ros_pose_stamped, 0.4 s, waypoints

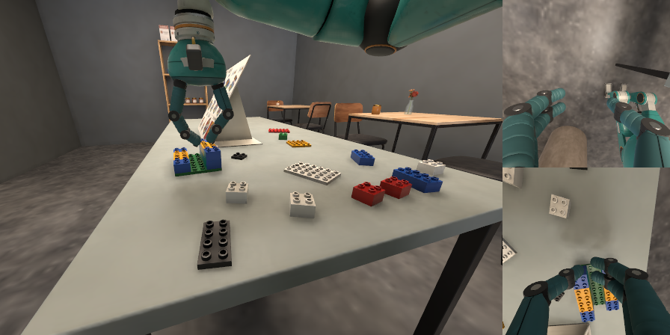R 522 -104 83, 1 0 -100, 17 98 0, 9, tips 0 -12 143, 12 14 145, -12 14 145. L 330 391 195, 0 0 -100, 0 -100 0, 60, tips 0 39 145, 12 -38 147, -12 -38 147. Base. Camera 171 -39 150, 85 -39 -35, -42 -91 0
right_pose: {position: {x: 0.5217, y: -0.1040, z: 0.0829}, orientation: {x: 0.088, y: 0.996, z: 0.000, w: 0.007}}
right_gripper: {position: 0.0091}
right_thumb: {thumb_x: 0.0000, thumb_y: -0.0121, thumb_z: 0.1433}
right_index: {index_x: 0.0115, index_y: 0.0141, index_z: 0.1452}
right_middle: {middle_x: -0.0115, middle_y: 0.0141, middle_z: 0.1452}
left_pose: {position: {x: 0.3305, y: 0.3913, z: 0.1954}, orientation: {x: 1.000, y: 0.000, z: 0.000, w: 0.001}}
left_gripper: {position: 0.0604}
left_thumb: {thumb_x: 0.0000, thumb_y: 0.0393, thumb_z: 0.1453}
left_index: {index_x: 0.0115, index_y: -0.0382, index_z: 0.1466}
left_middle: {middle_x: -0.0115, middle_y: -0.0382, middle_z: 0.1466}
base: {forward: 0.0000, left: 0.0000, turn_left: 0.000}

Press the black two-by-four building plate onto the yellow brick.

right_pose: {position: {x: 0.3637, y: -0.0751, z: 0.0583}, orientation: {x: 0.141, y: 0.990, z: -0.002, w: 0.000}}
right_gripper: {position: 0.0170}
right_thumb: {thumb_x: 0.0000, thumb_y: -0.0177, thumb_z: 0.1453}
right_index: {index_x: 0.0115, index_y: 0.0166, index_z: 0.1462}
right_middle: {middle_x: -0.0115, middle_y: 0.0165, middle_z: 0.1463}
left_pose: {position: {x: 0.3302, y: 0.3912, z: 0.1955}, orientation: {x: 1.000, y: 0.001, z: 0.000, w: 0.001}}
left_thumb: {thumb_x: 0.0000, thumb_y: 0.0391, thumb_z: 0.1454}
left_index: {index_x: 0.0115, index_y: -0.0389, index_z: 0.1465}
left_middle: {middle_x: -0.0115, middle_y: -0.0389, middle_z: 0.1465}
base: {forward: 0.0001, left: 0.0000, turn_left: 0.000}
